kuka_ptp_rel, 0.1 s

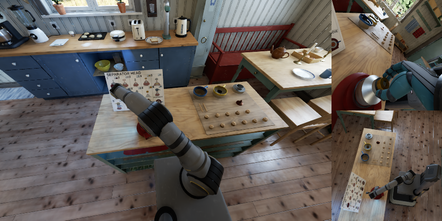R joints -48 46 -16 67 -11 97 142, 440 215 164, 0 1 -100, -27 -96 0, 34, tips 13 16 105, 20 62 105, 5 62 106. Torso joints 560. Base. Head -8 52. Camera 14 149 725, 61 -9 -79, -15 -99 0

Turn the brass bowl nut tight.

PTP_REL {A1 -0.96, A2 -4.25, A3 0.63, A4 6.59, A5 -4.68, A6 -7.17, A7 -6.13}
GRIP(33.9)
